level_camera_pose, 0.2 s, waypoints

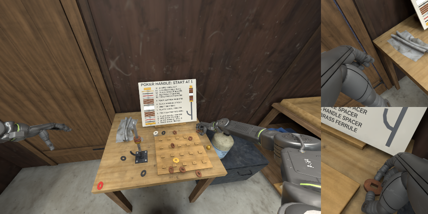R 271 622 494, -43 90 -9, -23 -2 97, 12, tips 15 21 90, 14 55 91, 5 37 59, -9 33 53, -18 33 47. L -458 419 296, 34 94 -2, -5 0 -100, 81, tips 13 10 103, 18 -89 104, 3 -90 105, -11 -90 102, -24 -88 86. Base. Camera 621, 0 62 78, 100 0 0
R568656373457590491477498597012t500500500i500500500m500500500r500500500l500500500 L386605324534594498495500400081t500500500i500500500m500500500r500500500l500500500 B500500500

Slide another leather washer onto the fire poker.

R566651373457590492477498597000t500502499i501495499m500500497r500500498l500501498
